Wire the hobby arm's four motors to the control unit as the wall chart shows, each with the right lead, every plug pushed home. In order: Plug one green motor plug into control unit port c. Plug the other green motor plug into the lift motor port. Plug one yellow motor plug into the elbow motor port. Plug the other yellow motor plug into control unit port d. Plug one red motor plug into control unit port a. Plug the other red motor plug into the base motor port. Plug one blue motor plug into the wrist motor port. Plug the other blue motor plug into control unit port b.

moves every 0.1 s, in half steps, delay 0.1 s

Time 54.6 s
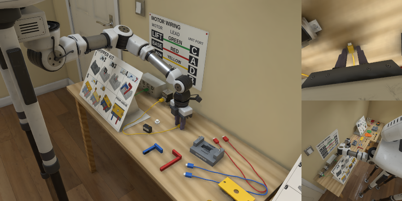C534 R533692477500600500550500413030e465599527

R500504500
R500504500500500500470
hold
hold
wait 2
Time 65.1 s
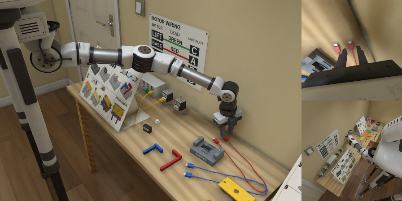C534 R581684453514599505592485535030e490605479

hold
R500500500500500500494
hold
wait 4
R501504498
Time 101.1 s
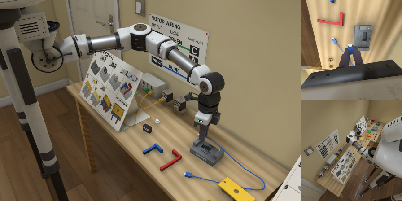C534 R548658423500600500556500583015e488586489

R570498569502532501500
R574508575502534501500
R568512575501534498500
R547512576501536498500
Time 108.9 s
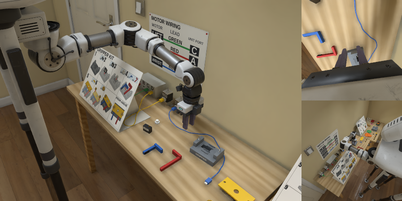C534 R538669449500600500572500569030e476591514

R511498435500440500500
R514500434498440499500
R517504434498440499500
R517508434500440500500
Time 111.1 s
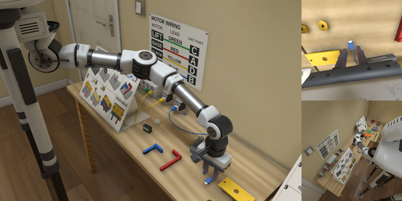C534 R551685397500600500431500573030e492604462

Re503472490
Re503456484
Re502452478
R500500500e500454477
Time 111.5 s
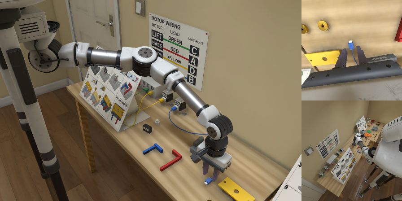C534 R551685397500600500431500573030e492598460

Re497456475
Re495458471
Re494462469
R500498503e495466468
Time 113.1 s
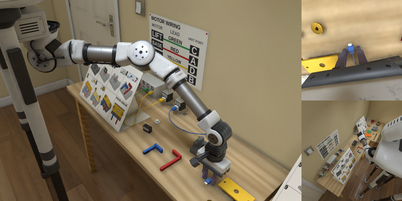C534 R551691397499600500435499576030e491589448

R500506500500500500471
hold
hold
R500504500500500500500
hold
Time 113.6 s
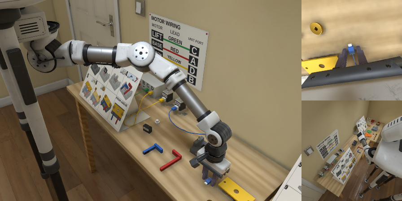C534 R551692396500600500435500576023e491590448

hold
hold
hold
R497494503502504501500
R501478506502508501500e502492514
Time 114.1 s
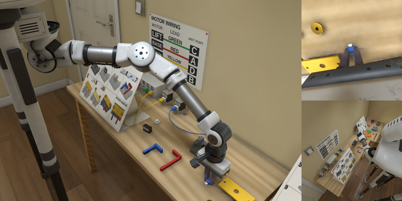C534 R551692396500600499435500576015e491590448

R511456509500512500500e504490527
R523442513500516500500e502494535
R538434523500520500500e505506532
R552434534500522500500
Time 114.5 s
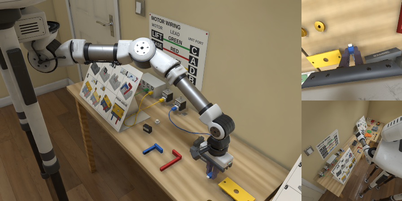C534 R553683398500600500442500582015e492588453

R558438546500524500500
R554444554500526500500
R536454567502532501500
R516460579502540501500
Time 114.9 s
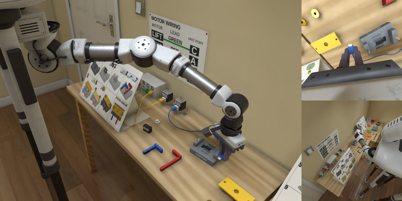C534 R565670408500600500458500591015e492588456

R499466591499548502500
R486470597499552502500
R479472599499554502500
R478470601499554502500
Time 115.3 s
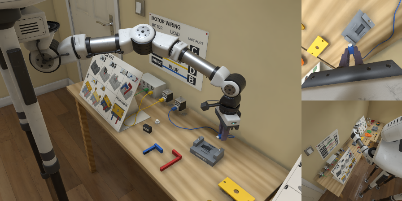C534 R565662427500600500492500600015e491581473

R478470601500554503500
R478472601500552503500
R477476599499548502500
R472482598500540500500
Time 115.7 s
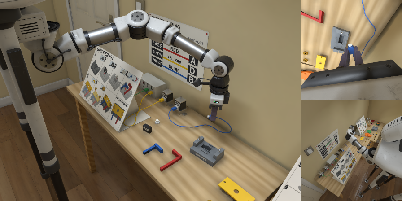C534 R560655449500600500532500595015e485574493

R465490595500526500500
R458502594500512503500e456480567
R452510592500498503500e451478564
R449516590500488500500
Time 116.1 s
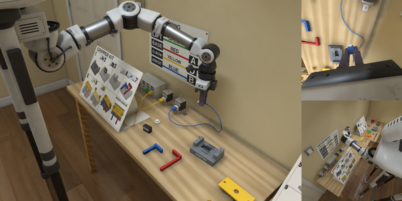C534 R553653471500600500552500586015e475569510

R444520589500484500500
R444520589500484500500e443500565
R444520589500484500500e440516568
R444520589499486502500e440510559
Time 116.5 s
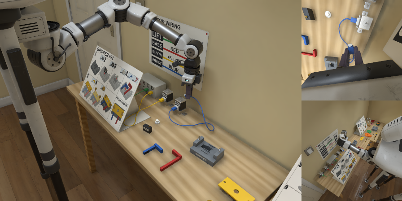C534 R541657490500600500543500590015e463567524

R444514589499492502500
R443508587500498500500
R439500585500506500500
R437496585500514500500
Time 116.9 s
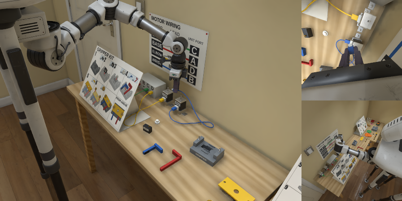C534 R528661510500600500537500593015e449567535

R437492585502520501500
R435490584500522503500
R435490584499522502500e417516536
R437490585500522500500e413524535
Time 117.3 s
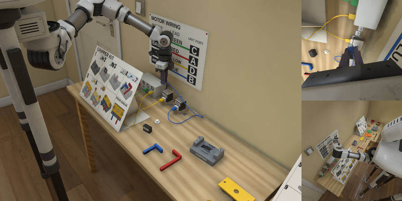C534 R514659528499600500549500587015e433565543

R435490584500522500500e422512524
R435490584500522500500e429500515
R435490584499520502500
R437490585500520503500
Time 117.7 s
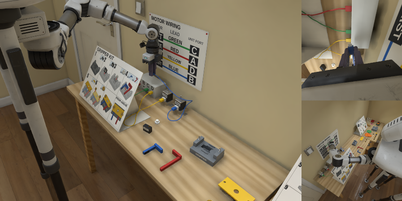C534 R500657547500600500563500578015e415568549

R435490584502524501500
R434490583500528500500
R432492579500534500500
R430492574500542500500
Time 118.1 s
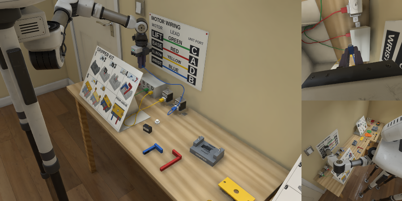C534 R485654565500600500576500565015e401569550

R427492572500550500500
R426492569499556502500
R429492563499558502500
R435496555502558501500
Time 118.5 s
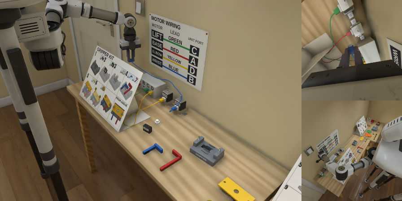C534 R469653581500600500594500533015e388571549

R455504530502558501500
R480512502500558500500
R509522466500558500500
R530532440499558502500
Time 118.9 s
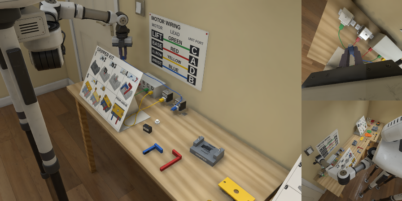C534 R460653588500600500599500489015e381574549

R546540424499556502500
R551544420500554500500
R553550422500552500500
R550556425498546499500
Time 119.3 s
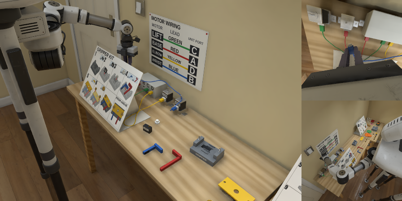C534 R468662573499600500586501449015e385578550

R545562434498540499500
R540564447500532500500
R530560460500524500500
R519550474500516500500
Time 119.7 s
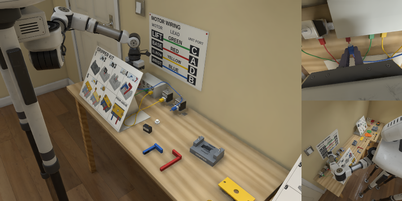C534 R478675559499600500566501425015e394585552

R508536486
R501522496
R500510500
hold
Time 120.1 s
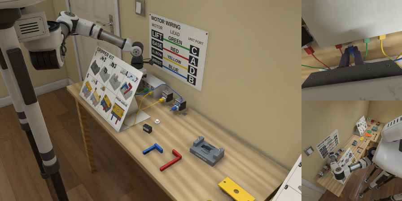C534 R481683555499600500561501421015e398590553

hold
hold
hold
R510500500
R519498502500502497500
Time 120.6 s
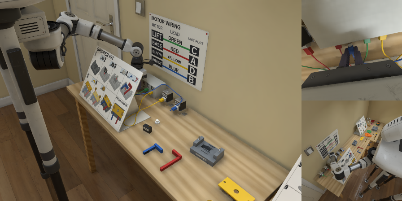C534 R481684555499600500561501421015e398590553

R517500504
R511504506500500500500
R509506505
R506508505
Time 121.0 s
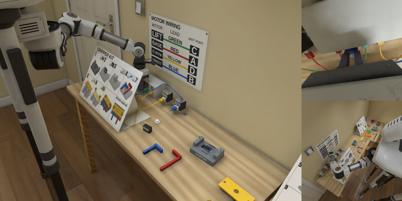C534 R484684556500600500560500420015e401591553

R508504506
R511498509
R514500511
R519500515
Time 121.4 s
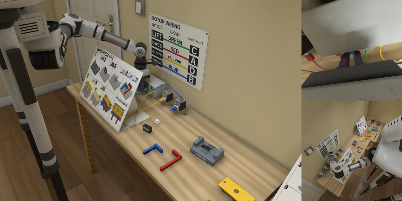C534 R485685557499600499560500420015e402592553

hold
R511498509
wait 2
R505500504
R500500500
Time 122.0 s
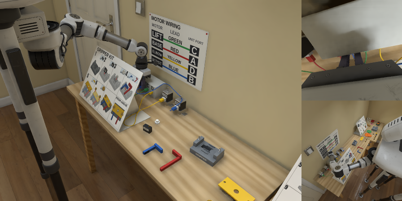C534 R486685558498600499560500420015e404593553

R498500499
hold
hold
R498500499500500500515
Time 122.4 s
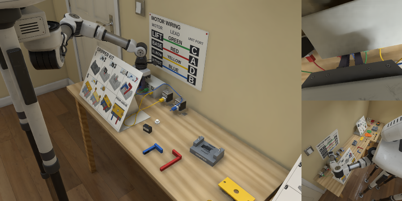C534 R486685558500600500560500420015e403592553

hold
hold
hold
R500498500
hold
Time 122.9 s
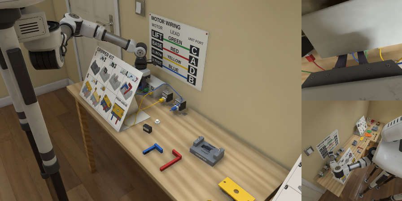C534 R486685557500600500560500420030e403592553

R500494500
R500484500
R497464500
R496444499
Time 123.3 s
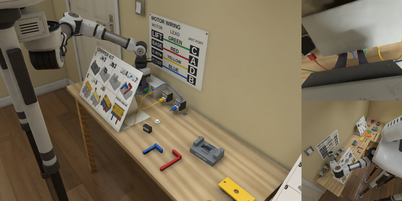C534 R486682557500600500560500420030e403591553

R494424495
R491408492
R486408492
R488418490
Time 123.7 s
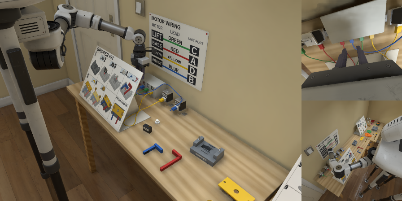C534 R484664556500600500560500420030e399581552

R491436492
R494458495
R497478497
hold
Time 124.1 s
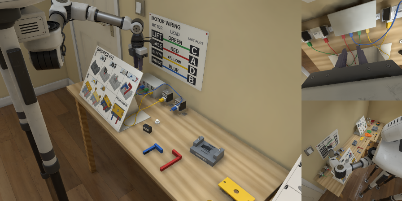C534 R482652555500600500560500420030e395573551

hold
hold
R500500500
hold
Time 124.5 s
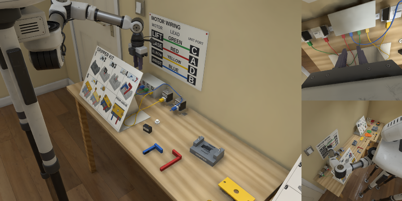C534 R482652554500600500560500420030e394573551

hold
hold
hold
hold
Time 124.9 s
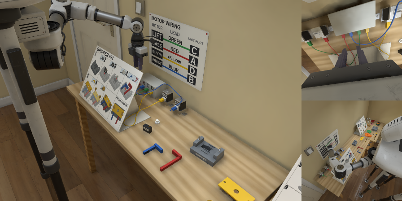C534 R482652554500600500560500420030e394573551

done
